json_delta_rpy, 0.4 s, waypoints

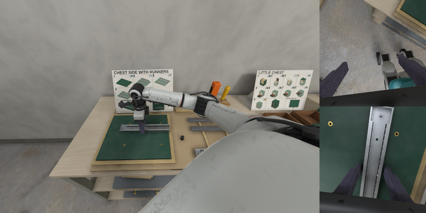R 516 -228 836, 0 0 -100, 79 -61 0, 58. L 330 240 1146, 0 0 -100, 0 -100 0, 128. Base. Head -39 41. Camera 136 -53 1361, 59 -47 -66, -63 -78 0

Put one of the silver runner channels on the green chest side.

{"right": {"position": {"x": 0.1, "y": 0.0, "z": 0.2}, "rotation": {"roll": 0.3, "pitch": -0.1, "yaw": 0.2}, "grip": 0.27}, "left": {"position": {"x": 0.2, "y": -0.1, "z": -0.1}}, "base": {"forward": -0.3, "left": 0.0, "turn_left": 0.0}, "head": {"pan": 0.3, "tilt": -0.3}}
